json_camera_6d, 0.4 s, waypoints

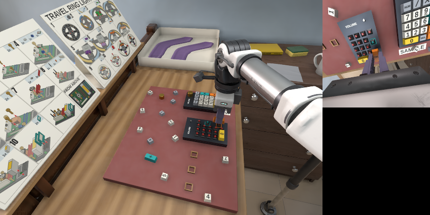R 191 33 614, 5 75 66, 31 -64 70, 15. Camera 1387, -6 -74 -67
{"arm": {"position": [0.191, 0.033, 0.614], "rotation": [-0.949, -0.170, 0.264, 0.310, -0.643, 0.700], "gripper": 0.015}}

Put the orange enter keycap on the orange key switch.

{"arm": {"position": [0.195, 0.036, 0.614], "rotation": [-0.966, -0.130, 0.223, 0.253, -0.653, 0.714], "gripper": 0.000}}
